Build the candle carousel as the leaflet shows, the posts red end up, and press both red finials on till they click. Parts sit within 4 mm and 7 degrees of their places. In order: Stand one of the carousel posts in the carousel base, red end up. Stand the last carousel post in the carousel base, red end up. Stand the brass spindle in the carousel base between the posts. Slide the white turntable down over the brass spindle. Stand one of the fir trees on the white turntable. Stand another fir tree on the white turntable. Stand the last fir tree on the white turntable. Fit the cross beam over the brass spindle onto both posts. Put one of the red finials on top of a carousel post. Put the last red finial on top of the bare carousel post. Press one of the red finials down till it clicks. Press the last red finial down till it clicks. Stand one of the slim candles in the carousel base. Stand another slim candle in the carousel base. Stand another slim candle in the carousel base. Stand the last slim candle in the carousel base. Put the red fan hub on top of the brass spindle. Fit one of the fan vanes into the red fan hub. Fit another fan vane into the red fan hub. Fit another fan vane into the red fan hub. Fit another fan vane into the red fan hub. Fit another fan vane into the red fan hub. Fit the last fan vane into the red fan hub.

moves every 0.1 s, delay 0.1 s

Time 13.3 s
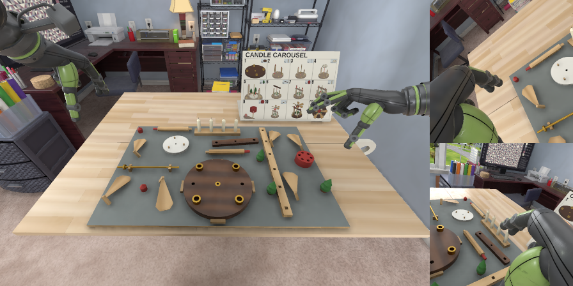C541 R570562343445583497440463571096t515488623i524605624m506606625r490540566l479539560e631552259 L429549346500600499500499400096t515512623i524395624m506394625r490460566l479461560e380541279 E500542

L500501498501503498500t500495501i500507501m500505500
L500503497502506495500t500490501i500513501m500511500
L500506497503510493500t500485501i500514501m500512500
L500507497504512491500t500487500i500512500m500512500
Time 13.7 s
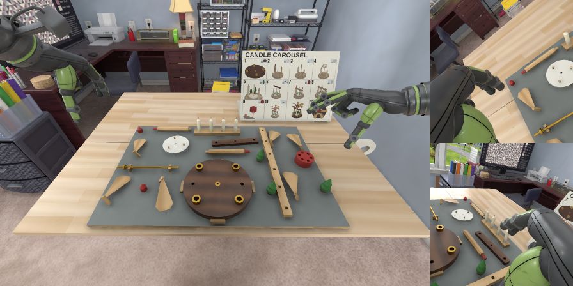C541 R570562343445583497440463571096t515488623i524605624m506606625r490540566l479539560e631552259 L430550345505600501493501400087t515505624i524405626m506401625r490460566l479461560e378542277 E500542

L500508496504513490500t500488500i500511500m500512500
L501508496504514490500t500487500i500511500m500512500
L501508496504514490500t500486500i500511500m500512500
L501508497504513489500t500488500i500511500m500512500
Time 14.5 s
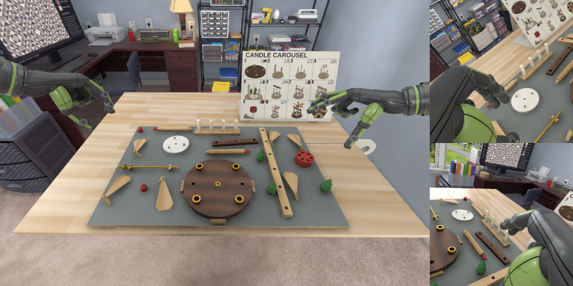C541 R570562343445583497440463571096t515488623i524605624m506606625r490540566l479539560e631552260 L432557343536593504457521412040t515481624i524427626m506425625r490460566l479461560e371552262 E500542

L501509497503513490500t500498500i500501500m500502500r500499500l500500499
L501508497503513491500t501490498i500504499m500505499r500500499
L501506498503511491500t500501500i500497500m500500501r500500501l500500501
L501505498502508493500
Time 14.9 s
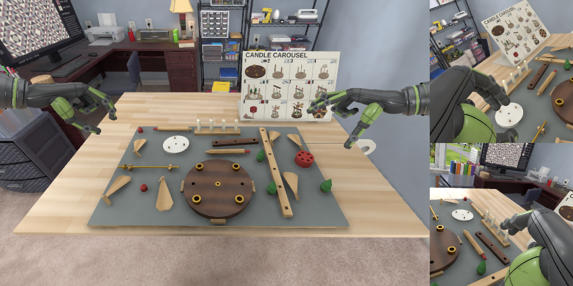C541 R570562343445583497440463571096t515488623i524605624m506606625r490540566l479539560e631552260 L433561342550587500445532423030t516475623i524431625m506429625r490460565l479461559e370555260 E500542

L501503498501506496500
L500502498501504497500
hold
hold
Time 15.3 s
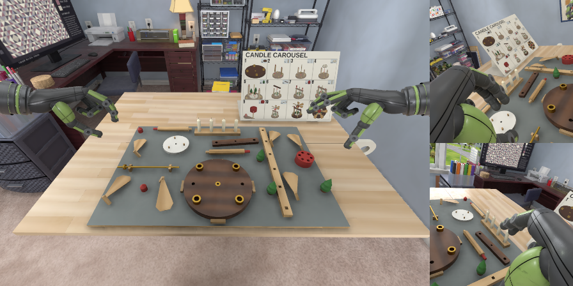C541 R570562343445583497440463571096t515488623i524605624m506606625r490540566l479539560e631552259 L434563342556583498441538429035t515478624i523428625m506428626r490460566l478461560e371557260 E500542

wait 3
L500499498
L500499497
hold
hold
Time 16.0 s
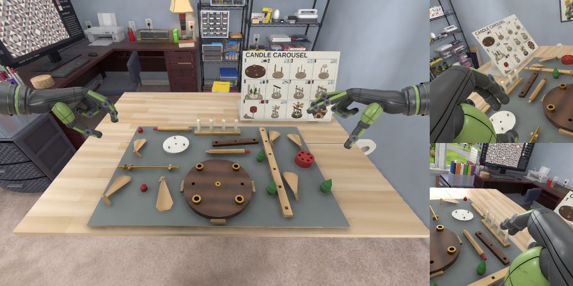C541 R570562343445583497440463571096t515488623i524605624m506606625r490540566l479539560e631552259 L434563342556583498441538428035t515478624i523428625m506428626r490460566l478461560e370557259 E500542

hold
L503507512499496503500i500501500
L507515525498492506500i500499500m500501499
L509521535497488509500t500496500i500501500m500503499r500500499l500500499
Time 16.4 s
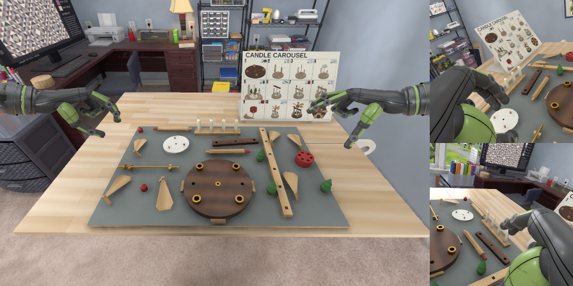C541 R570562343445583497440463571096t515488623i524605624m506606625r490540566l479539560e631552260 L435565346553585499443535426035t515478624i523428625m506428626r490460566l478461560e371558261 E500542

L510525540497486511500t500499500i500502500m500501499r500499500e513501529
L510526541497486511500t500497500i500501500m500502500r500500499e515499530
L510526541497485511500t500501500i500501500m500500501r500500501l501500500
L510526542497485511500t500497500m500501500r500500499
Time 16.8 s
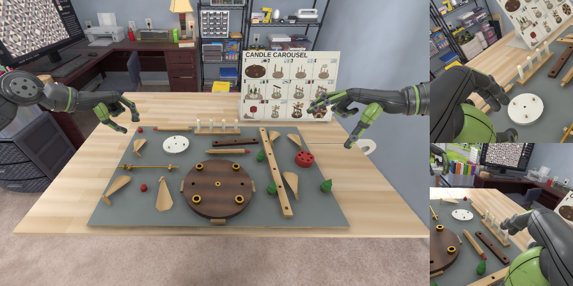C541 R570562343445583497440463571096t515488623i524605624m506606625r490540566l479539560e631552259 L438577363539592503454522414031t515475624i523429625m506430625r490460566l478461559e377559273 E500542

L511526542497485511500t500501500m500499500r500500501
L511526542497485511500
L510527542497485511500
L510527542497485511500
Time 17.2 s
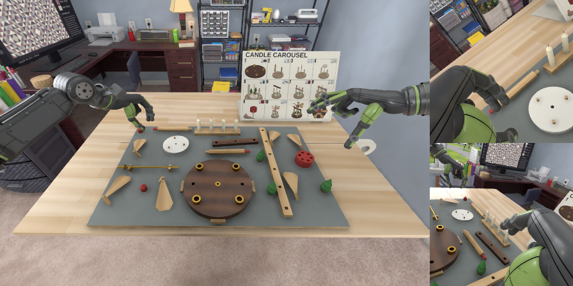C541 R570562343445583497440463571096t515488623i524605624m506606625r490540566l479539560e631552259 L442589382523597504472511405031t515476624i523430625m506430625r490460566l479461559e388560289 E500542

L510527542497485511500
L509525540497486510500
L508524536497488509500
L506518528498490508500
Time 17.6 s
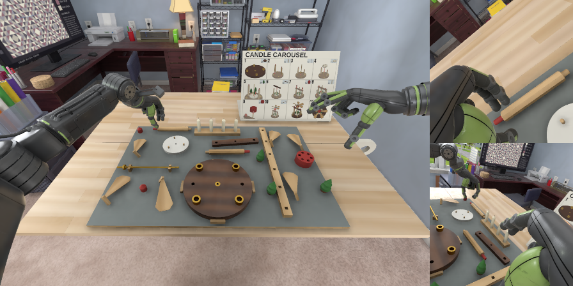C541 R570562343445583497440463571096t515488623i524605624m506606625r490540566l479539560e631552259 L446601400507600501491502400032t515476624i523430625m506430625r490460567l479461559e407560304 E500542

L504512518499493506500
L501505508500496503500
hold
L498499499
